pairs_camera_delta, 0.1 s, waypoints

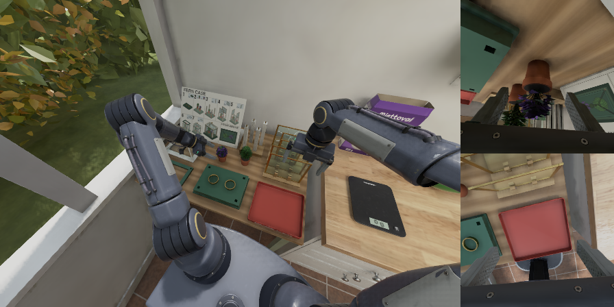R 258 42 556, 0 64 77, 88 37 -31, 110. L -96 -11 855, 70 36 62, -17 -76 63, 80. Base. Camera 740, 0 -63 -77

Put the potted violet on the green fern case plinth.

R: position x=+1 y=+1 z=+0 rotation rx=+0.1 ry=+0.0 rz=+0.0 | L: position x=+11 y=+4 z=+10
